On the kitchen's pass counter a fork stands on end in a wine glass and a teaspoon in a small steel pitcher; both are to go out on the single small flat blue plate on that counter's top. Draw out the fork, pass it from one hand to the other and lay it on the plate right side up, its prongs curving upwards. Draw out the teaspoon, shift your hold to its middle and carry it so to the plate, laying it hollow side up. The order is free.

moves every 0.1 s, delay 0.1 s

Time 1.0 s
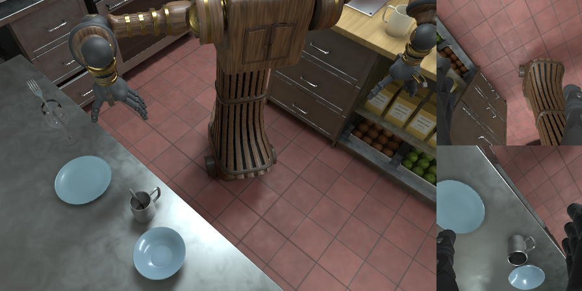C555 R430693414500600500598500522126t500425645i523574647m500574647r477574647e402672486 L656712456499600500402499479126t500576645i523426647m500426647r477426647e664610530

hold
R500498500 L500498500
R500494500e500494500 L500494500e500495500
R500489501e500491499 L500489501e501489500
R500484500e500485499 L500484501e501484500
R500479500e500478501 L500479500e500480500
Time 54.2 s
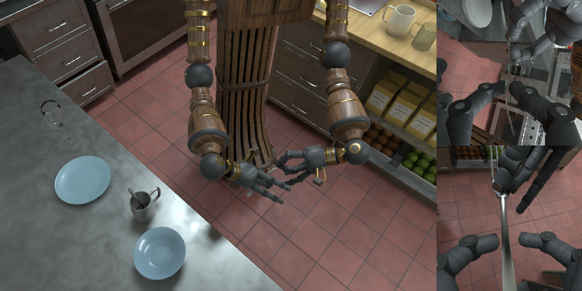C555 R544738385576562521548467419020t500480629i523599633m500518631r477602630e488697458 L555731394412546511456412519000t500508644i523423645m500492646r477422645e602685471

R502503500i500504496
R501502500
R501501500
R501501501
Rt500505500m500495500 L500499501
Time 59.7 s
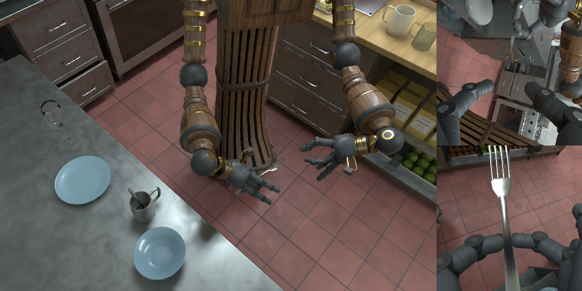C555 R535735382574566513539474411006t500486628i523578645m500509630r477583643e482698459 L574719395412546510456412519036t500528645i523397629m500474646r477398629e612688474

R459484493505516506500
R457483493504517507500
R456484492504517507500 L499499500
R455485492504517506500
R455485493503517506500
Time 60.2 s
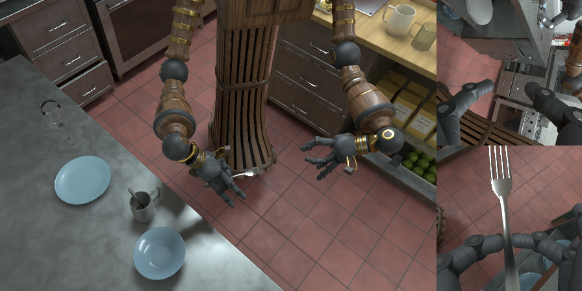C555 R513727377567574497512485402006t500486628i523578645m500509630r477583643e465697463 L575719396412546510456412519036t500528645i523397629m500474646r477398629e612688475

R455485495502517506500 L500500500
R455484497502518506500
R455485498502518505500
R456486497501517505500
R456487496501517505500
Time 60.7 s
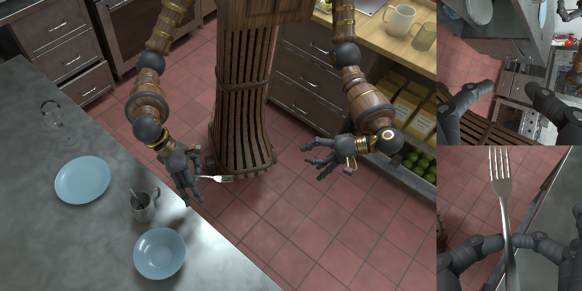C555 R487719374554582480480490403006t500486628i523578645m500509630r477583643e445691468 L574719396412546510456412519036t500528645i523397629m500474646r477398629e612688474

R456488497501518505500
R455489498501518505500
R455490499501518505500
R456492499501518504500
R457494499500518504500
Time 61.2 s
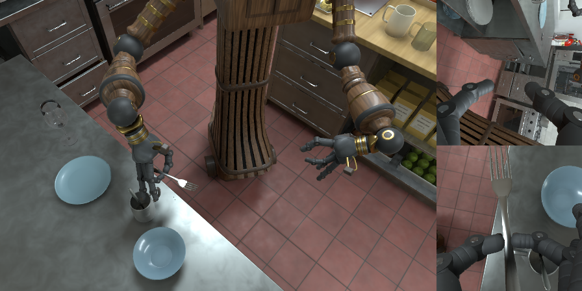C555 R462713372537586467450488414006t500486628i523578645m500509630r477583643e428680475 L574719396412546510456412519036t500528645i523397629m500474646r477398629e612688474

R458496500500518504500
R459498501501518504500
R460501503501518504500
R460504505500519503500
R462508506500519503500
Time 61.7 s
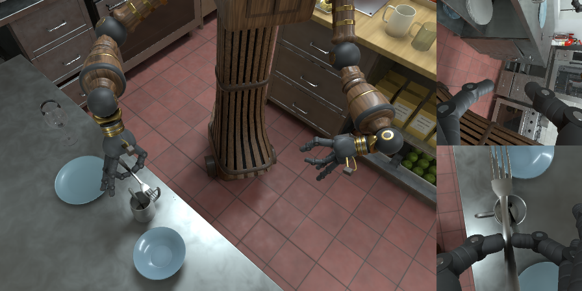C555 R439712372518589458425485436006t500486628i523578645m500509630r477583643e416669481 L574719396412546511456412519036t500528645i523397629m500474646r477398629e612688474

R464510506501518503500
R466513508502518502500 L500500500
R466517511502518502500
R467520514502518502500
R467522517501519502500
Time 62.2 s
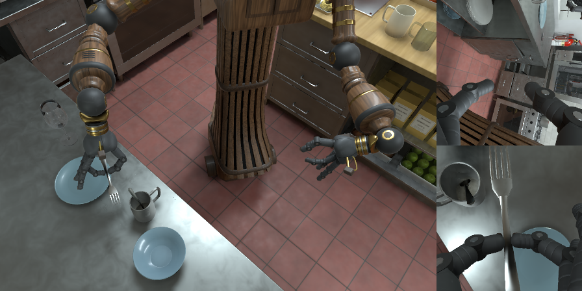C555 R419719376499590457408483465006t500486628i523578645m500509630r477583643e410662487 L575719395412546510456412518036t500528645i523397629m500474646r477398629e612688475

R469525521501519502500
R471527523502518502500
R474528524503518502500
R476528524502517502500
R480525523502514502500
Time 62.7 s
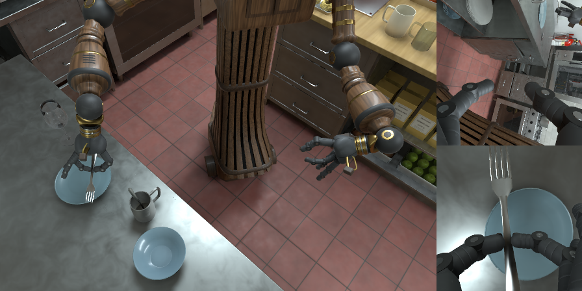C555 R402733387482591464402480498006t500486628i523578645m500509630r477583643e408660492 L574719396412546510456412519036t500528645i523397629m500474646r477398629e612688475

R485520520501512501500
R490513514501508501500
R494507509501505501500
R497504504
R500501502
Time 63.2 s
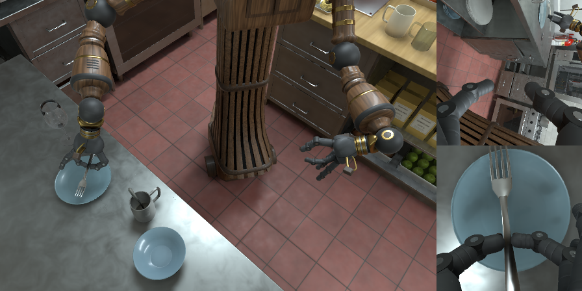C555 R394743396474592470404478517006t500486628i523578645m500509630r477583643e408662495 L574719396412546510456412519036t500528645i523397629m500474646r477398629e612688475

L500499501
L499499500
hold
L500500499
hold
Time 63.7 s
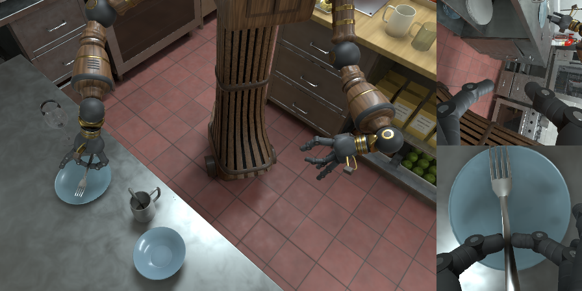C555 R394743397473592470404478517006t500486628i523578645m500509630r477583643e408662495 L574719396412546510456412519036t500528645i523397629m500474646r477398629e612688475

R500499500
hold
R501499499
hold
R501500500
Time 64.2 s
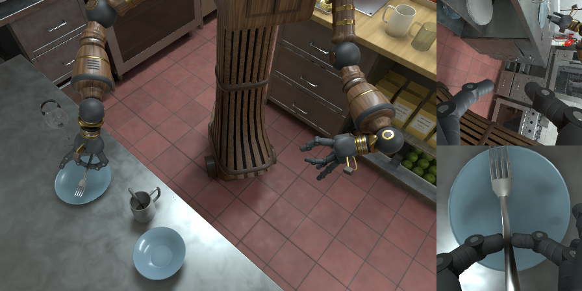C555 R394743397473592470404478517006t500486628i523578645m500509630r477583643e408662495 L574719396412546510456412519036t500528645i523397629m500474646r477398629e612688475

hold
R500500501
R500502501499500500500
R500506501498501500500
R501511501497502500500
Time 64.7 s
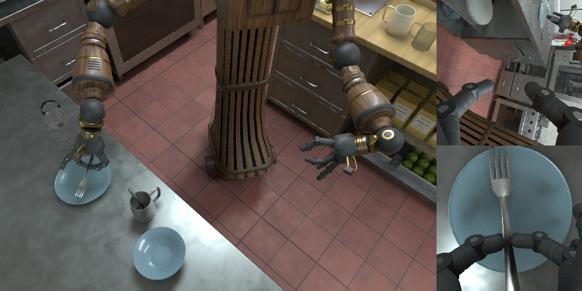C555 R394744397473591470404478517006t500486628i523578645m500509630r477583643e408663495 L574719396412546510456412519036t500528645i523397629m500474646r477398629e612688475

R501514500497502500500
R500515501497501501500
R500512502498501501500 L500499501
R500509501
R502507499499500500500t500504499m500494497r500503498
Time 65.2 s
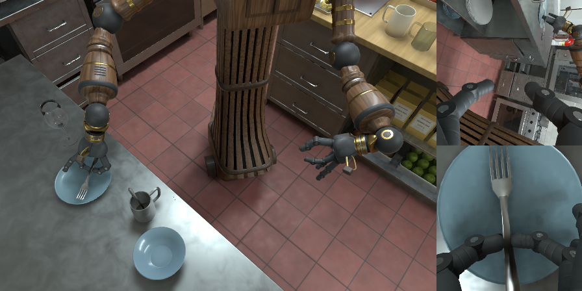C555 R394751397472590467405478521006t500486628i523578645m500509630r477583643e411670498 L574719396412546510456412519036t500528645i523397629m500474646r477398629e612688475

R501504498t500499500m500499500r500501500
R501502499t500498500m500501500
R500501501t500497499m500503499
Rt500496499m500504499
Rt500495500i500507496m500507499r500505497
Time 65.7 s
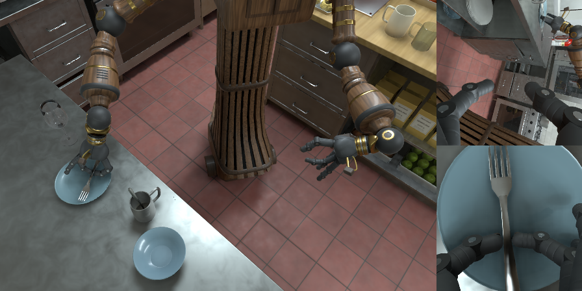C555 R395753397472590466405478521010t500484629i523578645m500511631r477584643e413672497 L575719395412546510456412518036t500528645i523397629m500474646r477398629e612688474

R499499501t500497500i500514492m500506500r500511493
Ri500514492r500509494
Ri500513491r500512491
Ri500512491r500508494
Ri500510492r500505496
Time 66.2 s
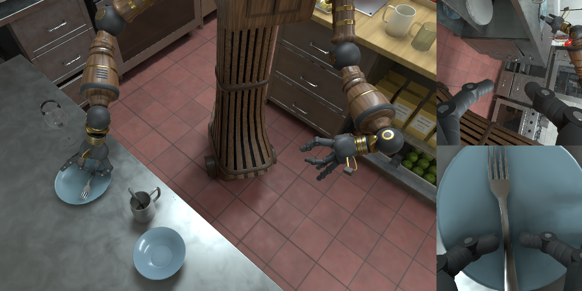C555 R394753397472590466405478521020t500480628i523593636m500518630r477595636e413672497 L574719396412546510456412519036t500528645i523397629m500474646r477398629e612688475

Rr500504496
Rr500505496
R500498501
R500496501i500501499 L500499501
R500492501
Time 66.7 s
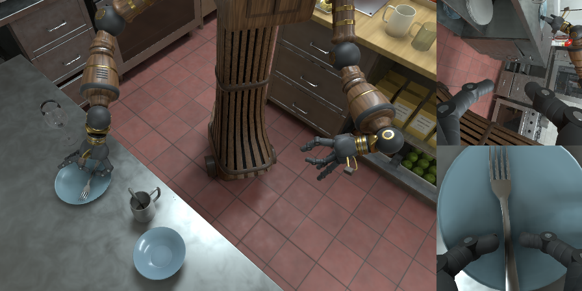C555 R395753397472590466405478521020t500480628i523602630m500518630r477602630e413672497 L575719396412546510456412518036t500528645i523397629m500474646r477398629e612689475

R500488500 L499499499
R502483499501498501500
R506479497502495502500
R510477495503493503500t500497500m500503500
R513476493504490504500
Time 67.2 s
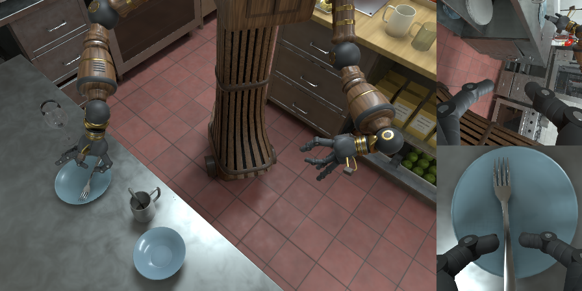C555 R396745396471590466404475516020t500480628i523602629m500518630r477602629e409665497 L574719395412546510456412519036t500528645i523397629m500474646r477398629e612688474

R516477491505487505500m500503500
R519479488506485505500 L501500500
R519481487507485506500
R517481488507485506500
R516482488507485506500
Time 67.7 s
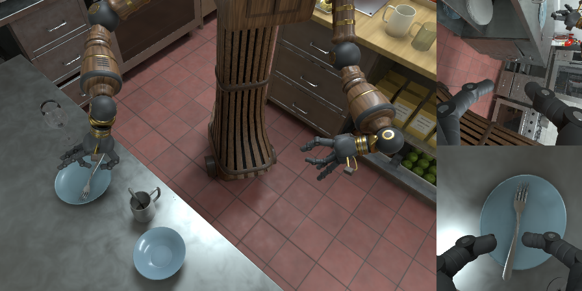C555 R405733390471590469407466489026t500477628i523602629m500521630r477602629e410665493 L575719395412546510456412519036t500528645i523397629m500474646r477398629e612688474

R515482488508485505500
R514483488508485504500
R515485486508485504500
R517489484509485503500
R518492484510485501500 L500500499
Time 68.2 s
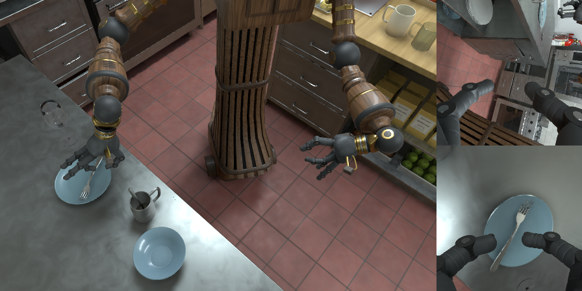C555 R413724383471592474418463458026t500477628i523602629m500521630r477602629e418673485 L574719396412546510456412519036t500528645i523397629m500474646r477398629e612688475

R520494484511485499500
R522496485511486497500
R524498486510486496500
R526499487509487495500 L500500501
R524500489508489495500 L500500501
